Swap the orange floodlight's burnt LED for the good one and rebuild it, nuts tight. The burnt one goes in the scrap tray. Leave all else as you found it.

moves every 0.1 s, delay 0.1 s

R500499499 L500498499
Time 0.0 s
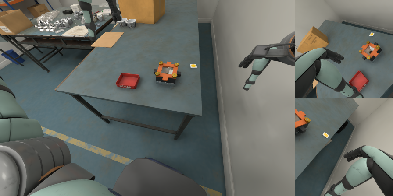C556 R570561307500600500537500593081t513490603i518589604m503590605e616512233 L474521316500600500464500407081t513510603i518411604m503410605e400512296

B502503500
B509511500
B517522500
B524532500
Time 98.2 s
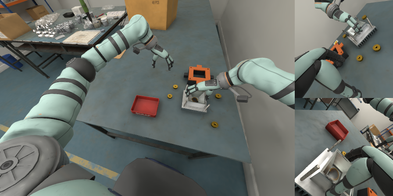C556 R549602316488599503405487528074t512494604i518580605m503580605e613561247 L510588357500600500404500528073t512504604i518418605m503418605e433554319

R500484498 L519499478
R500477498e501487503 L527499470
R498470497e501482503 L531499466e513499502
R492466489 L532499465500501500500
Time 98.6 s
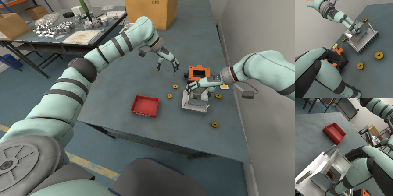C556 R548594316488599503405487529074t512493604i518580605m503580605e613555248 L520588347500600500404500528073t512504604i518418605m503418605e436554319

R485467479 L532498464
R477479467 L531499464
R471492460 L532499464
R471505459500499501500 L532499464
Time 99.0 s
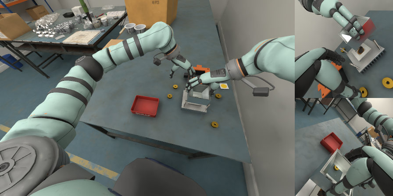C556 R541583305488599504405487529074t512493604i518580605m503580605e617549244 L534588331500600500404499528073t512504604i518418605m503418605e445554320

R473516461 L531501466
R478529469 L525509472
R484539478 L517518480
R490541487 L508521490
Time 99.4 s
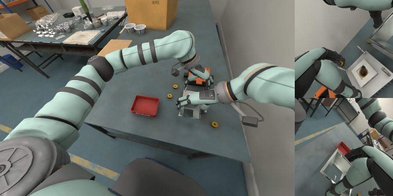C556 R530594291487599504405487528074t512493604i518580605m503580605e617556242 L547592318499600500404499528073t512504604i518418605m503418605e454557319

R495536493 L502517497
R497527497 L499509499
R498517498
R499507499
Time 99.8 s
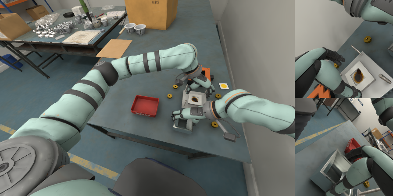C556 R528608288487599503405487528074t512493604i518580605m503580605e616565241 L548598317500600500404500528073t512504604i518418605m503418605e454560318

hold
R500500499
hold
Rt500512502i500491501m500493500 L499500499
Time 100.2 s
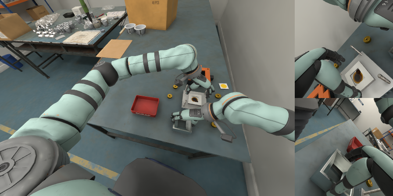C556 R528610288487599504405487528074t512494604i518580605m503580605e616565241 L548598317500600500404500528073t512504604i518418605m503418605e454560319

R500500499500499500500t500504501i500497500m500498500 L499509499
Rt500499500i500501500m500501500 L498518499
R499499499500500500500t500498499i500501500 L499519499
R499499499500501500500t500498499i500501500m500502500 L499514499t500496500i500502500m501503500
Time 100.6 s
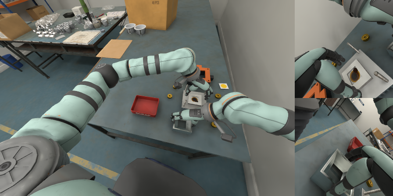C556 R528610288488599503405487527078t512491604i518582605m503582605e616565241 L548604317500600500404500528073t512504604i518418605m503418605e454564318

Rt500499499i500502500m500502500 L499507498t500490500i500508500m501509500
R499497499t500494496i500507499m500507500 Lt500487500i500511500m500512500
R499488499t500493496i500510497m500510498 Lt500493500i500511500m500511500
R500478499t500494498i500508498 Lt500499500i500499500m499500500
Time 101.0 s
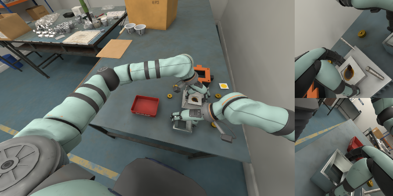C556 R528609288487599503405487528081t513488602i518587604m503586605e616564241 L548607316500600500404500528057t513495604i518426605m503426605e454565317

R499471500t500498500i500504499 Lt500494500i500501500m500499500
R499470500t500501502 Lt501488500i500503500m500501500
R499481499500499500500t500503501 Lt501485500i499507500m500504500
Rt500502501 Lt501487500i499508500m500505500
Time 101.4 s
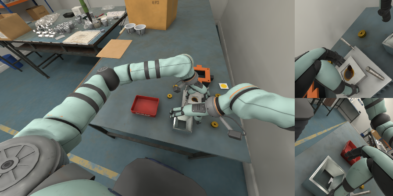C556 R528598288488599504405487528081t512485601i518592603m503593603e617557242 L548607316500600500404500528056t513494604i518426605m503425605e454565317

Lt500487499i500509500m500506499
hold
hold
Ri499499500m500494501
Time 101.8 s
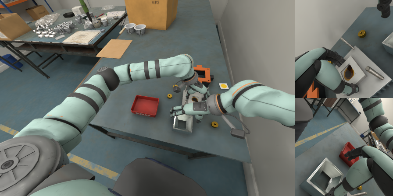C556 R528597288487599503405487527081t512486602i518592603m503593603e617557242 L548607316500600500404500528055t512494604i518426605m503426605e454565317

Rt500501500i497498500m500472497
Rt501502501i496498501m501452481
Rt501502501i496498501m501454465
Rt500502501m501471467
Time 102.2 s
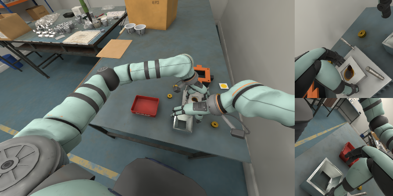C556 R528597288487599503405487527073t513487602i515591603m504555595e617557242 L548607316500600500404500528055t512494604i518426605m503426605e454565317

hold
hold
Rm501498494
Rm500499495 L499497500
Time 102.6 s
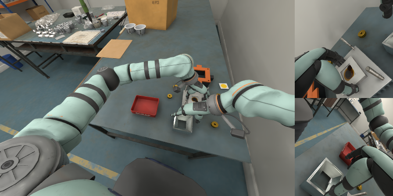C556 R528597288487599503405487527061t513489603i513589604m505537567e617557242 L548607316500600500404500528055t512494604i518426605m503426605e454565317

Rm500500496 L499493499
L499488499
L499480499
R500496500t500503501i500498501 L499472500
